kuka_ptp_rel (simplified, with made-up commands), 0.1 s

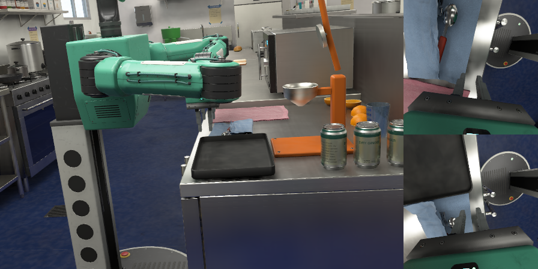R joints 87 26 -91 133 -94 90 17, 357 -48 47, 1 0 -100, -100 1 -1, 25. L joints 92 40 -96 138 87 -85 7, 358 122 49, 0 -1 -100, -100 2 0, 26. Torso joints 588. Base. Camera 490 -1461 408, -10 96 -26, 99 8 -8

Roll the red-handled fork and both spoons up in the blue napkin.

R: PTP_REL {A1 -0.40, A2 0.22, A3 -0.36, A4 -0.94, A5 -0.61, A6 -0.27, A7 -1.14}
L: PTP_REL {A1 -0.40, A2 0.10, A3 -0.20, A4 -1.48, A5 -0.39, A6 0.16, A7 -1.55}
